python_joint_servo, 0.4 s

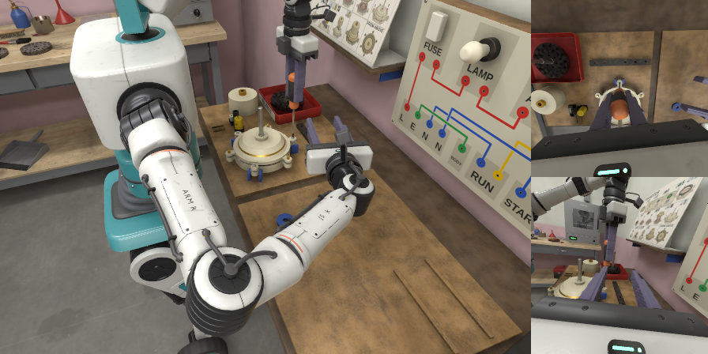R joints 19 81 -33 113 -9 45 -100, 426 -175 209, 28 96 -6, 96 -28 1, 56. L joints 125 8 -109 86 126 -81 76, 425 -10 205, 0 0 -100, 10 -99 0, 29. Torso joints 361. Base. Camera 68 -761 649, 25 70 -67, 94 -35 -2
right.servo_j([0.335, 1.417, -0.579, 1.981, -0.156, 0.791, -1.744])
right.gripper.move(0.056)
left.servo_j([2.180, 0.138, -1.897, 1.508, 2.196, -1.415, 1.322])
left.gripper.move(0.029)
torso.move(0.361)
base.move(0.000, 0.000, 0.000)

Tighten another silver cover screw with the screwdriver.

right.servo_j([0.336, 1.416, -0.579, 1.980, -0.157, 0.792, -1.743])
left.servo_j([2.080, 0.162, -1.774, 1.513, 2.075, -1.499, 0.506])
left.gripper.move(0.000)
